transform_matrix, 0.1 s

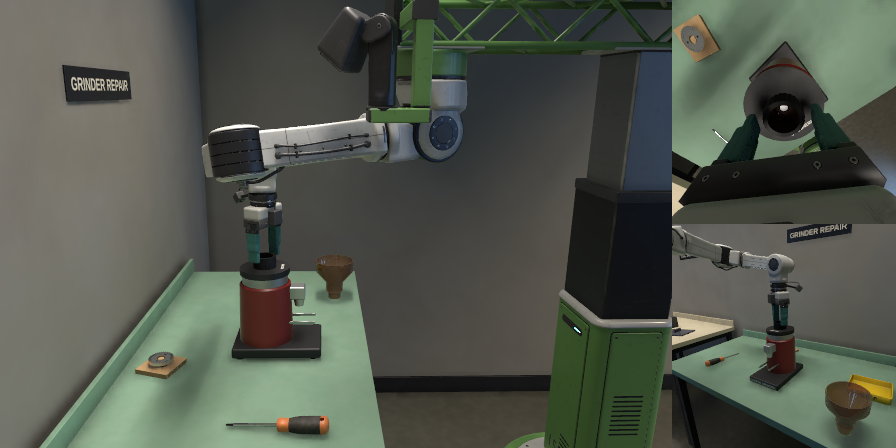R 679 -212 252, 0 1 -100, -52 -86 0, 72. Base. Camera 541 1062 640, -3 -97 -24, -100 3 0
matrix: 0.857 -0.515 0.000 0.679 -0.515 -0.857 0.005 -0.212 -0.003 -0.004 -1.000 0.252; gripper: 0.072
base: 0.000 0.000 0.000

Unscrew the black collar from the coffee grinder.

matrix: 0.857 -0.516 0.002 0.679 -0.516 -0.857 0.004 -0.212 -0.001 -0.005 -1.000 0.238
